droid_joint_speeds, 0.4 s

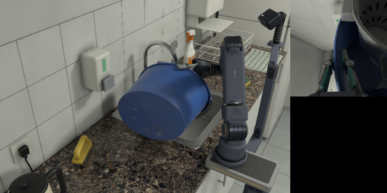R joints 54 28 -9 113 82 114 -54, 442 -167 1228, 64 75 16, 14 9 -99, 12. Camera -134 991 1877, 47 -71 -53, -84 -55 -1

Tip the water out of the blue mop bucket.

[0.32, 0.30, 0.38, -0.03, 0.18, 0.03, 0.19, 1.00]
